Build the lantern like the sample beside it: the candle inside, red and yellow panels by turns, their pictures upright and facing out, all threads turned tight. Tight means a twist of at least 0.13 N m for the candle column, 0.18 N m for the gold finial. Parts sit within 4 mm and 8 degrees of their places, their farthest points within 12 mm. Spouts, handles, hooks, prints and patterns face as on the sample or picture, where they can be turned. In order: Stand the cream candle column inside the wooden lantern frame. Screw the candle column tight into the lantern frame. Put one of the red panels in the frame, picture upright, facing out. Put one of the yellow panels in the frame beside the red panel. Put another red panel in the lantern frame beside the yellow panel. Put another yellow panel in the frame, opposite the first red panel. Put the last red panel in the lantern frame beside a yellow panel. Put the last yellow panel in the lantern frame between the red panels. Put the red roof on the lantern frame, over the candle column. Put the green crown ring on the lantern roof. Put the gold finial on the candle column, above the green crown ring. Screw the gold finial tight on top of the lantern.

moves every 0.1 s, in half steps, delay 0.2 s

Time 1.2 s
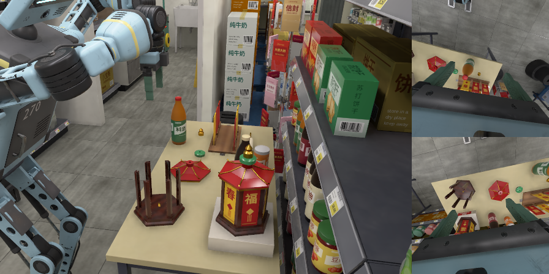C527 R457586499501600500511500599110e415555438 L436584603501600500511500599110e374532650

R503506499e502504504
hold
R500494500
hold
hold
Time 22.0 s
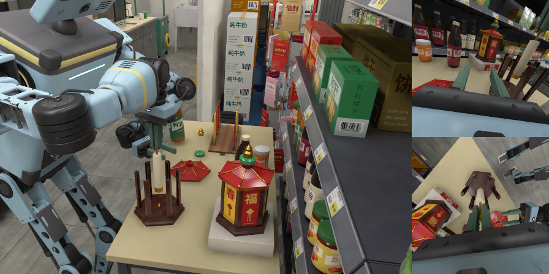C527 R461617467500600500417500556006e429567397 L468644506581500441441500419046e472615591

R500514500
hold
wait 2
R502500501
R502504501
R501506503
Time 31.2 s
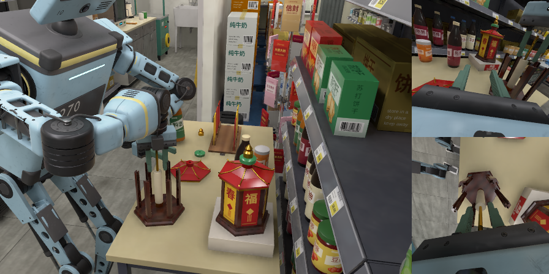C527 R461636468499600500593501536034e429579397 L467644506581500441441500419046e472615591

R500506500500388500500e500490500
R500506500502388501500
R500506500502390501500
R500508500500390500500
R500506500500388500500
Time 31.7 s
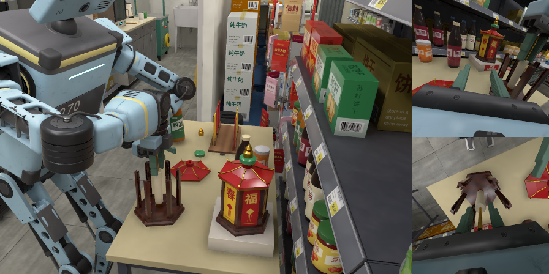C527 R461638467499600500518500598034e429578397 L468644506581500441441500419046e472615591

R499506502500388500500
R500506500502396501500
R500506500500410500500
R500504500500434500500
R500502500500466500500
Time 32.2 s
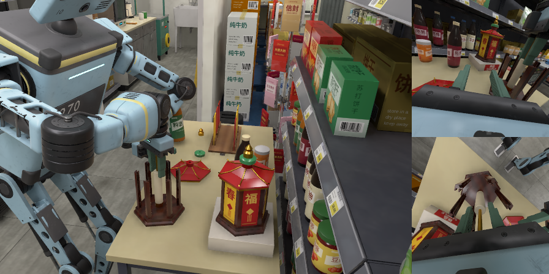C527 R461639467499600500428499569034e429578397 L467644506581500441441500419046e472615591

R500500500500490500500
hold
hold
R500500500500500500466
R502500501501500498500
hold
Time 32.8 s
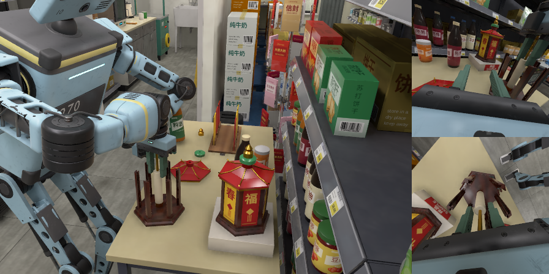C527 R460640468499600500414499551034e429578397 L468644506581500441441500419046e472615591

R500500500
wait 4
R500502500500530500500e501496498
R500502500500562500500
R500504500500586500500
R500504500500602500500
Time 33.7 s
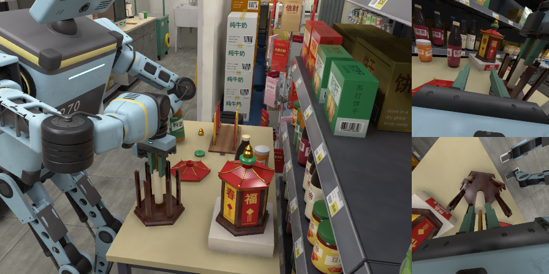C527 R461640468499600500419499558024e429577397 L467644506581500441441500419046e472615591

R500504500500610500500
R500504500500612500500
R500504500500612500500e498506499
R500504500500612500500
R500504500500612500500
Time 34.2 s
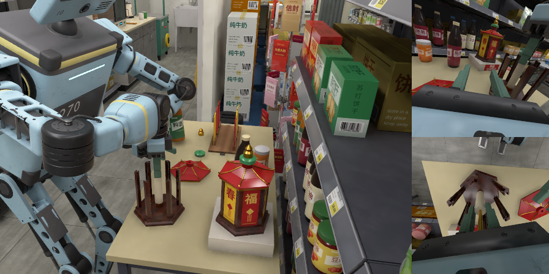C527 R461640468499600500496500600024e429580397 L467644506581500441441500419046e472615591

R500504500500612500500
R500504500500612500500
R500504500500612500500
R500504500500612500500e498508499
R500504500500612500500
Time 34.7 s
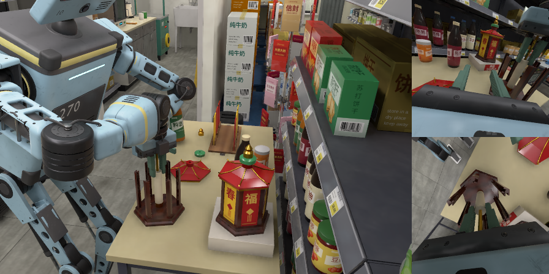C527 R461640468500600501583500555024e428582397 L467644506581500441441500419046e472615591

R500504500500610500500
R500504500500610500500
R500504500500612500500
R500504500500612500500
R500504500500612500500e497510501
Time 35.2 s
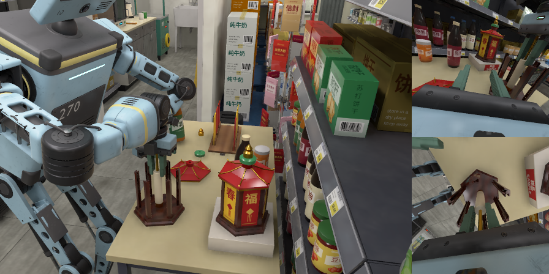C527 R461640468500600501591500458024e428585397 L467644506581500441441500419046e472615591

R500504500500612500500
R500504500500612500500
R500504500500612500500
R500504500500612500500
R500504500500610500500e497514501
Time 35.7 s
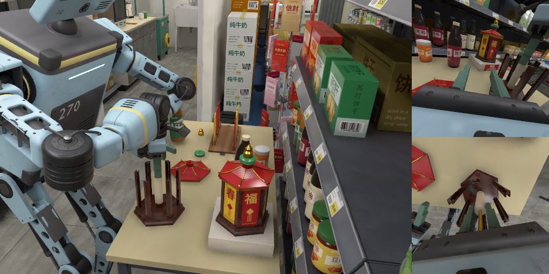C527 R461640468500600500501500400024e427589398 L467644506581500441441500419046e472615591

R500504500500610500500
R500504500500612500500
R500504500500612500500
R500504500500608500500
R500504500500596500500e496514502
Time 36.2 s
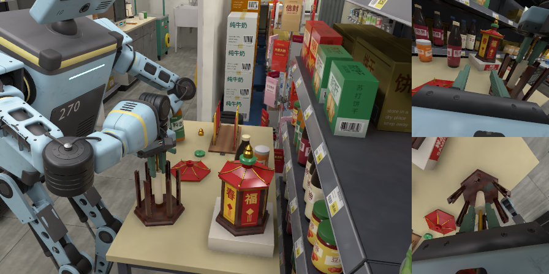C527 R461640468500600500421500439024e427592398 L467644506581500441441500419046e472615591

R500504500500576500500
R500504500500544500500
R500504500500516500500
hold
hold
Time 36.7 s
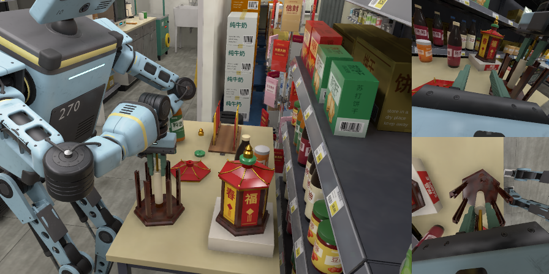C527 R461640468500600500400500509024e426595399 L468644506581500441441500419046e472615591

R500500500
hold
hold
hold
R500500500500500500510
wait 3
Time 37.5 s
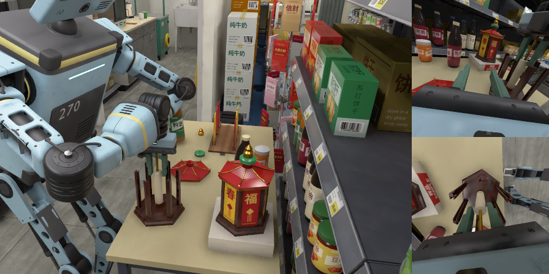C527 R461640468500600500401500510034e426596399 L467644506581500441441500419046e472615591

R500500500500490500500
R500500500500462500500
R500500500500432500500
R500502500500410500500
R500500500500396500500
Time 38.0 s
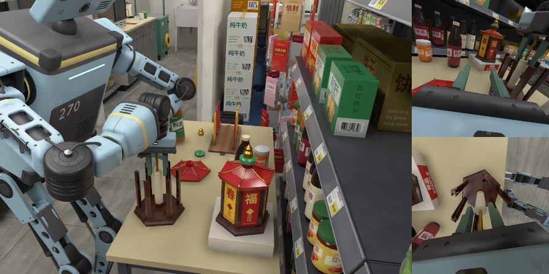C527 R461640468500600500400500492034e426595399 L468644506581500441441500419046e472615591

R500500500500390500500
R500500500500390500500
R501500498500390500500
R500500500500390500500
R500500500502390501500
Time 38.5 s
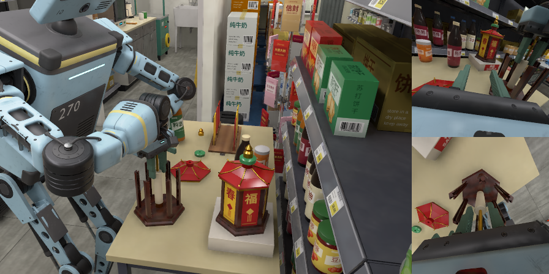C527 R461640468500600500450500413034e427592398 L468644506581500441441500419046e472615591

R500498500500390500500e502480497
R500500500500390500500
R500500500500390500500
R500500500500390500500
R500500500500390500500
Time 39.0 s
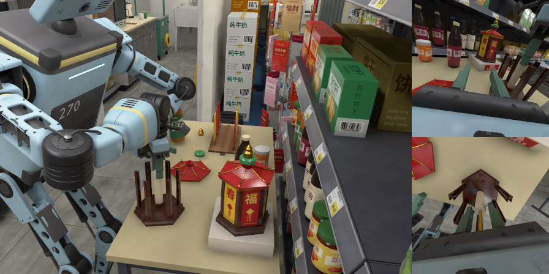C527 R461640468499600500547500412034e427587398 L468644506581500441441500419046e472615591

R500500500502390501500
R500500500500390500500
R500500500500390500500
R499500502500390500500e503482499
R500500500500390500500
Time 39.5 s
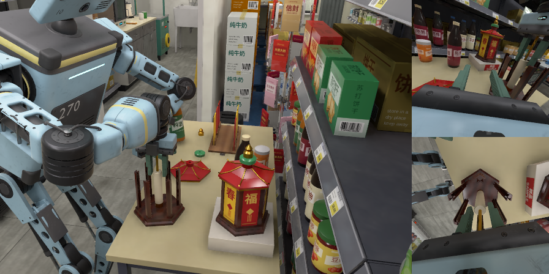C527 R461640467500600500600500494034e428584397 L468644506581500441441500419046e471615591

R500500500500390500500
R500500500502390501500
R500500500500390500500
R501500498500390500500
R500500500500390500500
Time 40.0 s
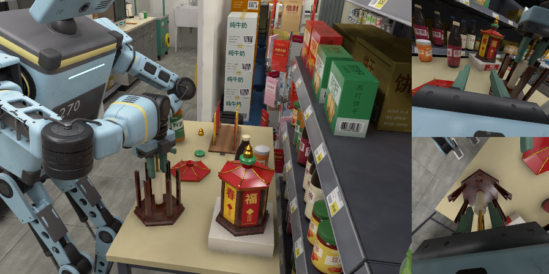C527 R461640468499600501558500581034e428581397 L468644506581500441441500419046e471615591

R500500500500390500500
R500500500500390500500
R500500500500390500500
R500500500500396500500e503486499
R500500500500410500500
